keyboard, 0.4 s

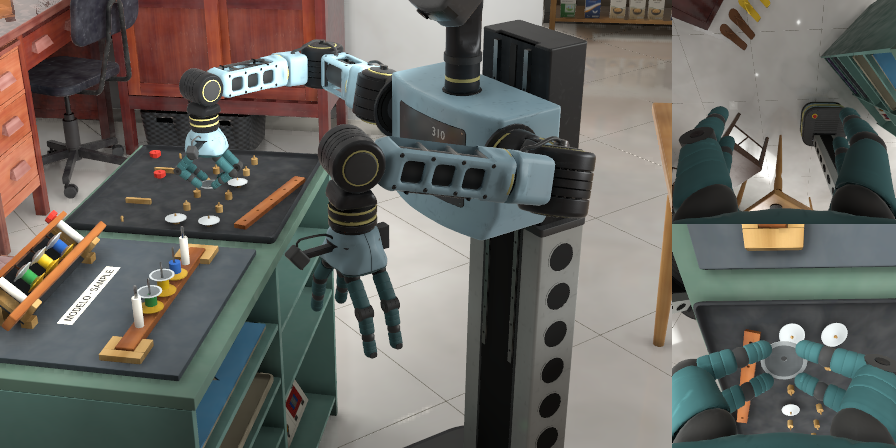R -284 847 1960, 0 100 1, -98 0 21, 20, tips 19 -18 109, 19 18 109, -19 18 109, -19 -18 109. L 8 671 1120, 0 100 0, -51 0 86, 112, tips 19 66 131, 19 -66 131, -19 -66 131, -19 66 131. Base. Camera 947, -1 43 90, 100 2 0

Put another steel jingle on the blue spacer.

R> a18 r13 s108 x15
